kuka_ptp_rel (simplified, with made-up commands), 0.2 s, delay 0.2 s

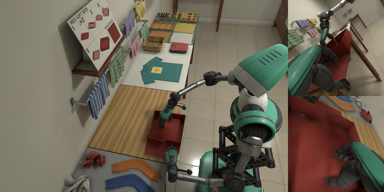R joints 62 32 -70 86 68 -52 -12, 538 -25 17, 1 0 -100, 52 85 0, 59, tips 15 10 125, 21 83 126, 4 85 125, -12 85 122, -27 87 109. L joints 13 38 -4 83 110 -80 -89, 443 226 11, 11 -56 -82, -15 81 -57, 50, tips 15 -13 124, 21 -78 125, 4 -79 125, -12 -78 122, -27 -81 109. Torso joints 256. Base. Camera 359 1027 1303, 22 -70 -68, -96 -26 -6

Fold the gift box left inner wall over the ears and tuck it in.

R: PTP_REL {A1 -0.02, A2 0.04, A3 0.00, A4 0.19, A5 -0.13, A6 -0.02, A7 0.17}
R: GRIP(65.5)
L: PTP_REL {A1 0.15, A2 1.59, A3 -0.28, A4 1.96, A5 1.41, A6 0.51, A7 1.79}
L: GRIP(46.9)
